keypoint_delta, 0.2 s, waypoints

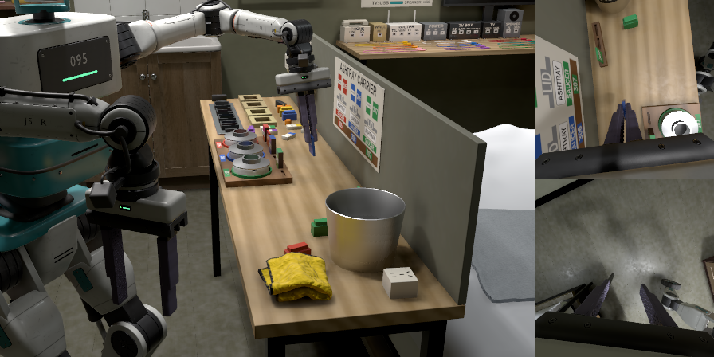R -176 478 753, 0 100 0, -93 0 37, 70. L 107 472 1488, 14 98 -15, -97 11 -20, 5. Base. Camera 606, 0 36 93, 100 0 0

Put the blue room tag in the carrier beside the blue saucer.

R500500500500500500500500500 L481499547495501500486503498 B500500500
